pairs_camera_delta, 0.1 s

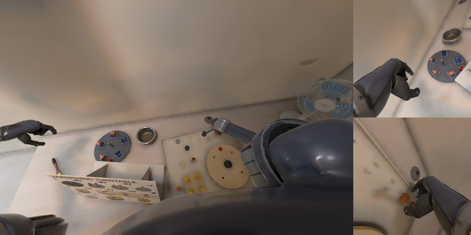R 282 88 820, 44 56 70, -24 -67 70, 31, tips 15 15 124, 15 78 125, 6 44 75, -10 40 66, -22 39 59. L -592 93 541, 0 55 84, -38 77 -51, 27, tips 15 -18 124, 15 -75 125, 6 -44 74, -10 -40 66, -21 -39 59. Base. Head -17 57. Camera 786, 0 -54 -84

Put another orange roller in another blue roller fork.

R: position x=+0 y=+9 z=+13 rotation rx=+0.0 ry=+0.0 rz=+0.2 grip=-6 thumb thumb_x=+0 thumb_y=+4 thumb_z=+0 index index_x=+0 index_y=-5 index_z=+0 middle middle_x=+1 middle_y=+0 middle_z=+0 ring ring_x=-1 ring_y=+0 ring_z=+0 little little_x=+0 little_y=+0 little_z=+0 | L: position x=+0 y=+0 z=+0 grip=-1 thumb thumb_x=+0 thumb_y=+1 thumb_z=+0 middle middle_x=+0 middle_y=+0 middle_z=+0 ring ring_x=+0 ring_y=+0 ring_z=+0 little little_x=-1 little_y=+0 little_z=+0
